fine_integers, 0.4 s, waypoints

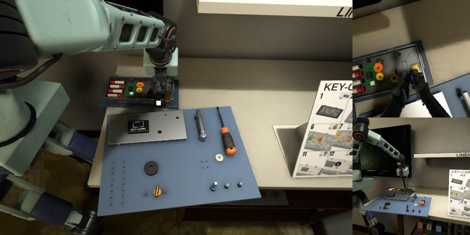R 390 287 85, -4 33 -94, 99 16 2, 11. Base. Camera 506 -229 613, -7 59 -81, 99 16 3
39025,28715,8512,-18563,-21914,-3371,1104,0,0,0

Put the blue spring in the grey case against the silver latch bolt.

36682,31849,6969,-18682,-21747,-3452,881,2,3,0
